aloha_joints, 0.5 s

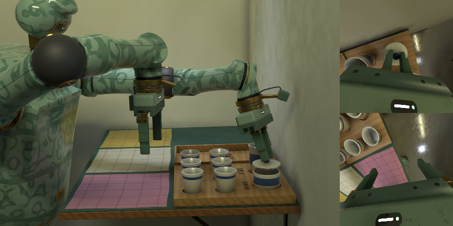R joints 132 32 -101 112 -100 103 -134, 457 -106 167, 0 0 -100, 0 -100 0, 110. L joints 102 -1 -71 43 97 -100 52, 722 20 103, 30 -10 -95, -34 -94 -1, 19. Torso joints 193. Base. Camera 735 -1165 467, -21 96 -21, 98 20 -4
[1.776, -0.017, -1.244, 0.743, 1.691, -1.738, 0.910, 0.17, 2.299, 0.552, -1.757, 1.961, -1.745, 1.793, -2.346, 1.00, 0.193, 0.000, 0.000, 0.000]

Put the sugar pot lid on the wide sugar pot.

[1.768, -0.014, -1.247, 0.751, 1.685, -1.732, 0.914, 0.14, 2.299, 0.553, -1.757, 1.961, -1.745, 1.792, -2.346, 1.00, 0.193, 0.000, 0.000, 0.000]
